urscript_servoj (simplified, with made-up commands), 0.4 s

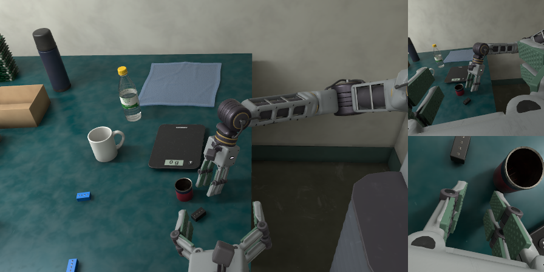R joints 19 50 -23 110 -117 76 -17, 574 -262 32, 32 34 -88, 73 -68 0, 37. L joints 27 26 -5 116 -72 76 -30, 503 86 359, 3 -100 -7, -98 -5 18, 112. Torso joints 250. Camera 459 469 879, 12 -74 -66, -99 -10 -7
right: servoj([0.3341, 0.8757, -0.3933, 1.9245, -2.0482, 1.3323, -0.2899])
right: rq_move(171)
left: servoj([0.4638, 0.4611, -0.0852, 2.0255, -1.2563, 1.3348, -0.5315])
left: rq_move(0)
set_torso([0.250])

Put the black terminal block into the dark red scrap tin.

right: servoj([0.4060, 0.7880, -0.4638, 1.9614, -2.1261, 1.3962, -0.1963])
right: rq_move(164)
left: servoj([0.4667, 0.4608, -0.0860, 2.0240, -1.2563, 1.3349, -0.5298])
set_torso([0.249])
